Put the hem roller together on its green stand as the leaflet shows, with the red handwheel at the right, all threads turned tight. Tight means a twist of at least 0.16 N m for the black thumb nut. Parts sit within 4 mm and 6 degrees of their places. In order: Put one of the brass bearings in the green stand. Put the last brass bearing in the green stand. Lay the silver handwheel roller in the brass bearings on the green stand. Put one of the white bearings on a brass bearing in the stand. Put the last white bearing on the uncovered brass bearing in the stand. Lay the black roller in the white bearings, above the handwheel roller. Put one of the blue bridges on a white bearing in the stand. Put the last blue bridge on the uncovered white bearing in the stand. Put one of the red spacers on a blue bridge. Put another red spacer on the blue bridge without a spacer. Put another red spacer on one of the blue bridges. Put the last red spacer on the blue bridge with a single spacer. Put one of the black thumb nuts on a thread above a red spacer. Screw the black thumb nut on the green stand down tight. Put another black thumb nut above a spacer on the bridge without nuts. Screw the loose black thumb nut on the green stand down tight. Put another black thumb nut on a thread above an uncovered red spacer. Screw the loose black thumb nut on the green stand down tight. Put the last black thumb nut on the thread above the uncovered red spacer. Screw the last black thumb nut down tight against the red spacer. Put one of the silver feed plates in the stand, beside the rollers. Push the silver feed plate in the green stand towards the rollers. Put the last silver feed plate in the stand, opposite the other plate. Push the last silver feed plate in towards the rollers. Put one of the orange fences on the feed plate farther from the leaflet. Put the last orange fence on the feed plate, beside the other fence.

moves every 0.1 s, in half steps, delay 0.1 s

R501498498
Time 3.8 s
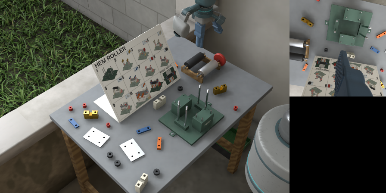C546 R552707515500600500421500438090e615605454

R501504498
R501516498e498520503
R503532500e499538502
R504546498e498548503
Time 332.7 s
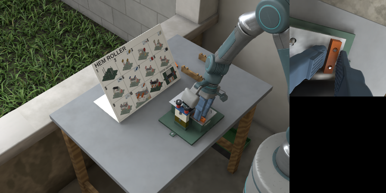C546 R551777481475594476433465435020e598635458

R502426501500500500503
R499392507
R496382520
R488396548
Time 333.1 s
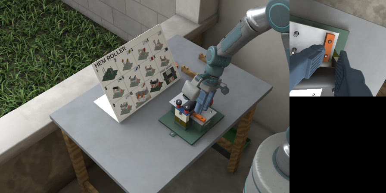C546 R551765482475594476433465435023e604630451

R482424569
R482470569
R488504550
R495514524
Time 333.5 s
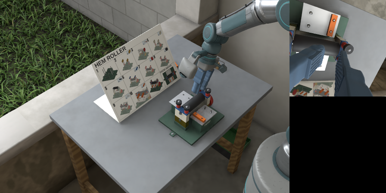C546 R548749493475594476433465435023e607628450

R499504507
R501498498
hold
hold
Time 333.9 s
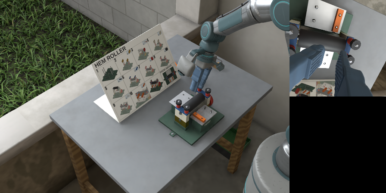C546 R547751497475594475433465435023e605630453

B506496500
B517488500
B529480500
B539473500
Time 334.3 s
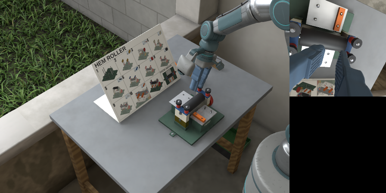C546 R547751499475594476433465435023e605630456

B546468500
B550464500
B551463500
B550465500
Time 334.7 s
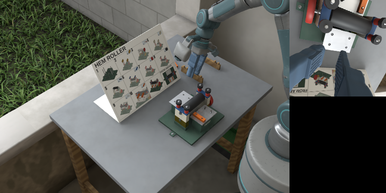C546 R545751522475594476432465435023e604630478

B544469500
B536475500
B525483500
B513491500
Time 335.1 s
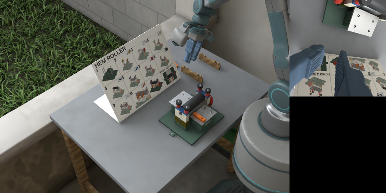C546 R545751545475594475433465435023e603630501

hold
hold
hold
hold
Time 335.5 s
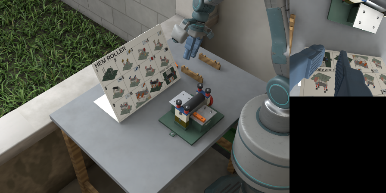C546 R545751548475594476433465435023e603630504

hold
hold
R494494532
R484490571
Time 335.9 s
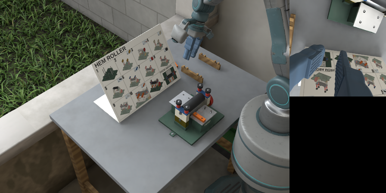C546 R544751549475594476433465435023e603630505

R476490607
R473490619
R473492622495502496500
R475496616491506489500
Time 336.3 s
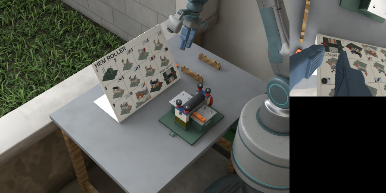C546 R540749568475594475433465435023e598638516

R478504605488508487500
R479508593486508486500
R481514580487506487500
R482524570487506487500
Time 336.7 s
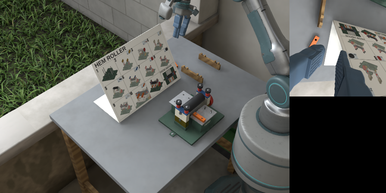C546 R535750591482593468427466441023e591656535

R484536556487506490500
R485550542487506490500
R490574517484508488500
R495596494481508486500
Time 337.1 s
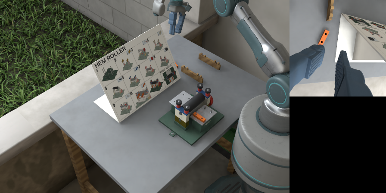C546 R531757604489591459422467447023e584682548

R500608466479508485500
R505602447477508487500
R507580442481508489500
R508556455485506493500
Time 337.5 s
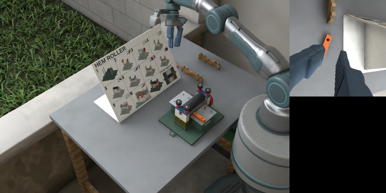C546 R531778600495584446416468457023e580704553

R505526473
R503510488
hold
hold
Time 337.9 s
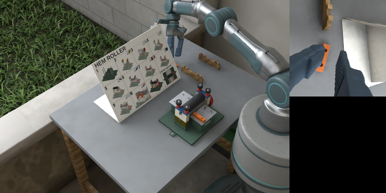C546 R532786594497581441413468461023e580706553

R504516498
R504536498
R505544496
R504534498
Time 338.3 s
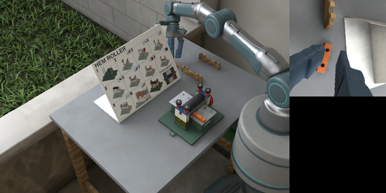C546 R532790594497581441413468461023e580709554

R504524498
R504516498
R502508497
R502502497
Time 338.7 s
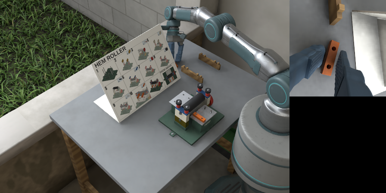C546 R532796595497581441413468461023e580714554

hold
hold
R500502496500500500477
hold
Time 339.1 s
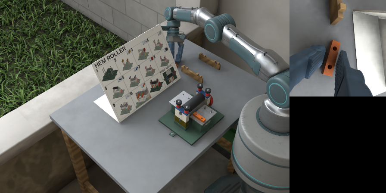C546 R532796595497581441413469461023e580715554

hold
hold
R503498495
hold
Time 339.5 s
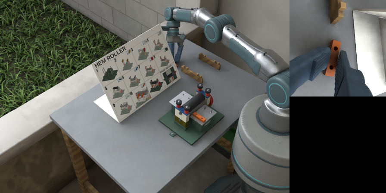C546 R532797595497581441413468461014e580715554

hold
R501486494500508500500
R500478496500520500500
R500476500501542503500
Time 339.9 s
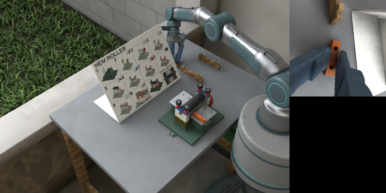C546 R532796594495581441412468465014e580713554

R500484500500560504500
R501488503499560506500
R501492502501548504500
R502496502502528502500
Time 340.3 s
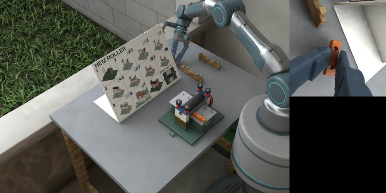C546 R532793595471580447406465500014e587696555

hold
hold
hold
hold
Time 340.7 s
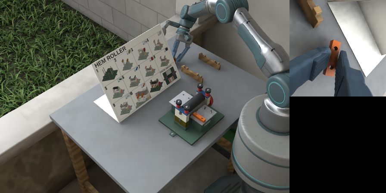C546 R532793596466580450407465508014e589691554

hold
R498496496
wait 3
R500506496
R500516496
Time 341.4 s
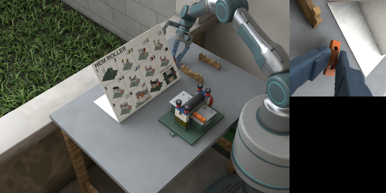C546 R532793595466580450407465508014e589691554

R500516496
R500506498500500500510
R500500498500500500509
R498498498
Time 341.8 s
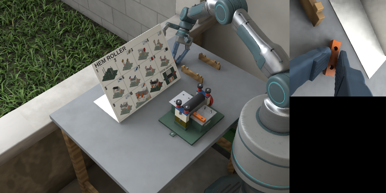C546 R532796595466580450407465508014e589693555

hold
hold
hold
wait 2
R500462496
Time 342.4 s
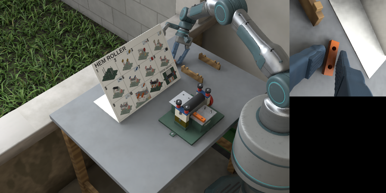C546 R532796595466580450407465508023e588694555

R498426498
R500390498502500500500
R500380496502496500500
R502386496506480500500
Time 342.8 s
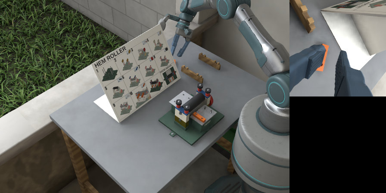C546 R532780595466580450407465507023e589685552

R504408496512458499500
R504430498520436502500
R506442499523422505500
R507448498525418508500
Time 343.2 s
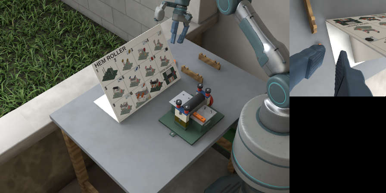C546 R533762595482585451411465472023e588677548

R507452499521422511500
R507462497516436512500
R507478498512448511500
R507502496509448514500
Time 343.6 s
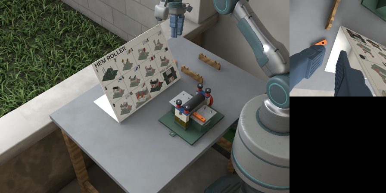C546 R534754596498591459440466428023e584673543

R508526497509442516500
R506542499509430520500
R506546499507420525500
R506550498503416526500
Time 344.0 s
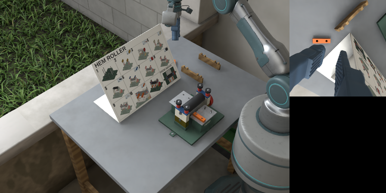C546 R535760596503594465484466407023e582671542

R504550498499416528500
R504550496493414528500
R505550497489414526500
R504550495486414522500
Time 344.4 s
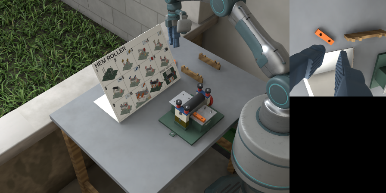C546 R536771596506594465547467418023e581675543

R506550494482416520500
R505546494478420516500
R507542496478426512500
R505534497483440507500
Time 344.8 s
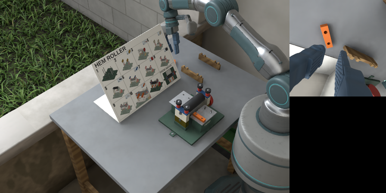C546 R537781595516589458588468464023e577689547

R504524495488456504500
R502512495492476501500
R503502497
hold
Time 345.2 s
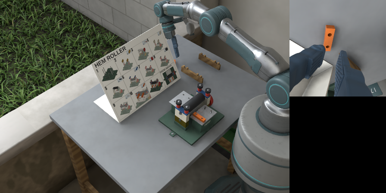C546 R537786595525586457595468492023e573702548

R503496497502500499500
hold
hold
R501520496500494500500
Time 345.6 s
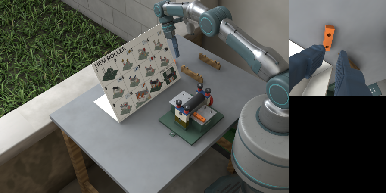C546 R537786595526587457594468492023e573702548

R500540494500490500500
R500546494500492500500
R500534498
R501524498
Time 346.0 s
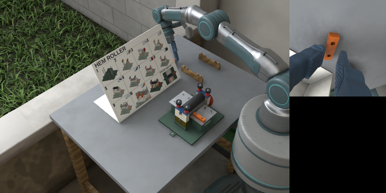C546 R537793595528586458595468497023e572706548

R501518496
R501510496
hold
R501502498
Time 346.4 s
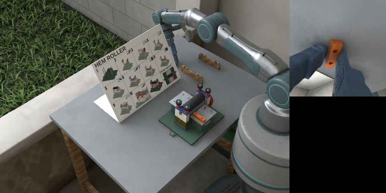C546 R537797595528587458595468497022e571710548

R501502498500500500478
hold
hold
hold
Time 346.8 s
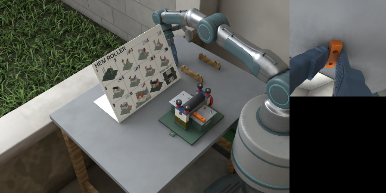C546 R536797595527587458595469497015e571710549

hold
hold
R503466495500514500500
R506432492500530500500
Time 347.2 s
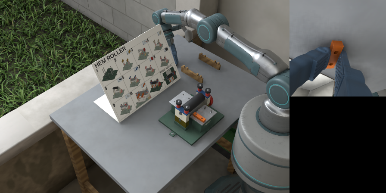C546 R536797595527586458595468497014e571711549

R518400483502548499500
R532394470500560500500
R544402462500564500500
R554416458497564499500
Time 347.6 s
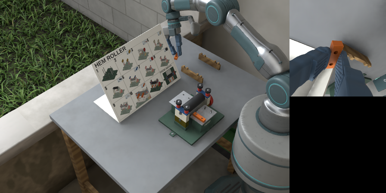C546 R541778591511587452587468463014e578689548

R565430453497564500500
R573440449497564500500
R577452444498564499500
R575466445498560499500
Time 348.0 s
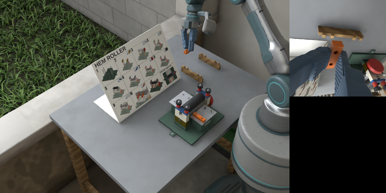C546 R554765581488587451561468428014e594661541

R561488456498550499500
R542506470498536499500
R520510485498518500500
hold
